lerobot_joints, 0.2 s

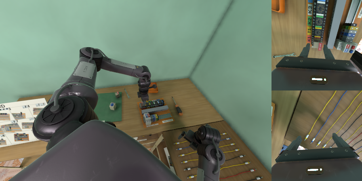R joints 0 -3 -15 103 -10 -104 25, 432 -102 59, 0 0 -100, 0 -100 0, 110. L joints 90 57 -114 96 -63 -3 -86, 475 307 92, 4 -3 -100, -56 -83 0, 48. Torso joints 802. Base. Head 43 48. Camera 114 56 711, 49 46 -75, 68 -73 0
{"right_j1.pos": 0.2, "right_j2.pos": -2.6, "right_j3.pos": -15.2, "right_j4.pos": 102.9, "right_j5.pos": -10.5, "right_j6.pos": -103.9, "right_j7.pos": 25.4, "right_grip.pos": 100, "left_j1.pos": 90.1, "left_j2.pos": 57.0, "left_j3.pos": -114.3, "left_j4.pos": 96.1, "left_j5.pos": -63.2, "left_j6.pos": -2.7, "left_j7.pos": -85.7, "left_grip.pos": 43, "t1.pos": 802.1, "forward.pos": 0.0, "left.pos": 0.0, "turn_left.pos": 0.0, "pan.pos": 43.0, "tilt.pos": 48.0}

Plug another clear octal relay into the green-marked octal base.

{"right_j1.pos": 0.2, "right_j2.pos": -2.6, "right_j3.pos": -15.3, "right_j4.pos": 102.9, "right_j5.pos": -10.5, "right_j6.pos": -103.9, "right_j7.pos": 25.5, "right_grip.pos": 100, "left_j1.pos": 92.7, "left_j2.pos": 61.7, "left_j3.pos": -112.1, "left_j4.pos": 98.1, "left_j5.pos": -68.6, "left_j6.pos": -1.7, "left_j7.pos": -76.8, "left_grip.pos": 43, "t1.pos": 802.1, "forward.pos": 0.1, "left.pos": -0.1, "turn_left.pos": 0.0, "pan.pos": 43.0, "tilt.pos": 48.0}
